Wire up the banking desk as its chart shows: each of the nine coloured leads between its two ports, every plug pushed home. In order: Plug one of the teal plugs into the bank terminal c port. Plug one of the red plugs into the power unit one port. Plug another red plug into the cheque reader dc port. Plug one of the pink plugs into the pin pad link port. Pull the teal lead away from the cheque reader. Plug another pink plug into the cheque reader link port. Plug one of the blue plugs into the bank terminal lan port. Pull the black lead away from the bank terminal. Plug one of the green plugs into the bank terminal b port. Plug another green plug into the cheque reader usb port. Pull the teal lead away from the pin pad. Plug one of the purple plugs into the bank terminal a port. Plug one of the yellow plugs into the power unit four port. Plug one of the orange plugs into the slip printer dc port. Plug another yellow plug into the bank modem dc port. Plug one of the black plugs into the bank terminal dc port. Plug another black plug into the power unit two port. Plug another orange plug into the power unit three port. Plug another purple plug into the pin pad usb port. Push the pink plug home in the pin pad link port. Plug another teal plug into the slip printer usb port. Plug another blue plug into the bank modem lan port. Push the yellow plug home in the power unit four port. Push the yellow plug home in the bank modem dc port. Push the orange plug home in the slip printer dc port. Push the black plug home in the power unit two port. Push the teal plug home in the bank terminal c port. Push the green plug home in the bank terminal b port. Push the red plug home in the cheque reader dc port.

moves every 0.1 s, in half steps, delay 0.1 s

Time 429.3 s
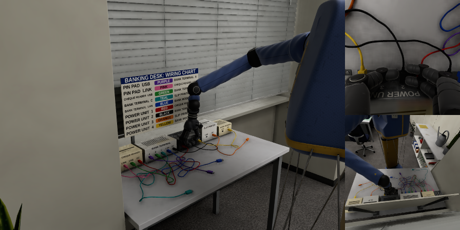C517 R524678649492599492424489436016t500479659i515518660m485517659e627542672

R504474495m500505501
R513468490i500499500
R528466483500504500500t500498500i500502500m500504501
R548466493501512498500m500501501
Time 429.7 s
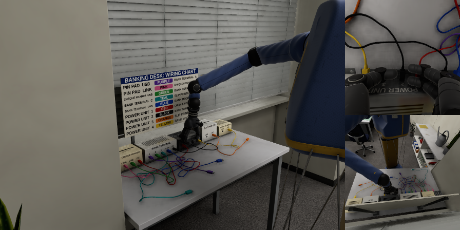C517 R525674648492599492424489436022t500477659i515521660m485523660e628540672

R568464513503522500500m500499500e562480514
R590460530503530500500e588476516
R608456539504536498500e611472515
R621462545504540498500
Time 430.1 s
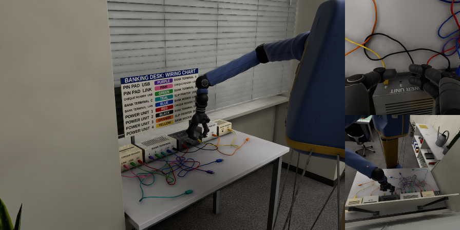C517 R539667651491599495415490448025t500476659i515523660m485524660e643535676

R624470548505542496500
R626480549505542496500
R628488549504542495500
R627496547504544495500
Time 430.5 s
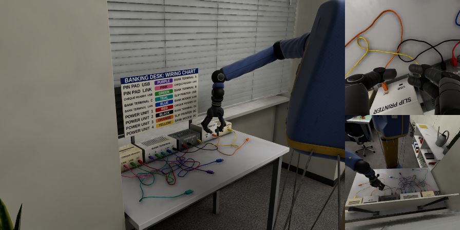C517 R565660662492600502403493475025t500476659i515523660m485523660e670530677

R626502552504544495500
R626508549504542495500
R626514549505542494500
R614522545505540494500
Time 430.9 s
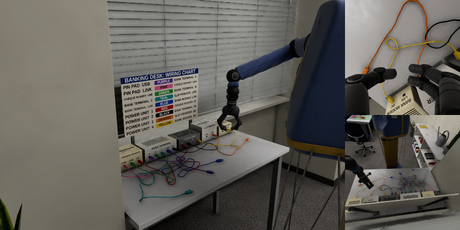C517 R592661673496600506400496507025t500476659i515523660m485523660e693528673

R603528539504536495500
R588530533502530497500
R572526527502524497500
R557522520502520497500
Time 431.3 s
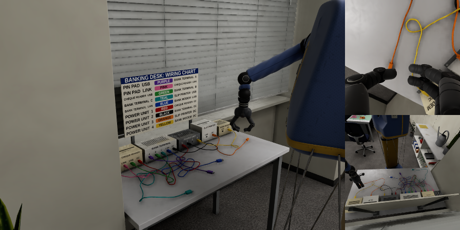C517 R615667682502600509406498534025t500475659i515523660m485523660e707525669

R545516516501516498500
R530510510501510498500
R519504504501506498500
R509500502
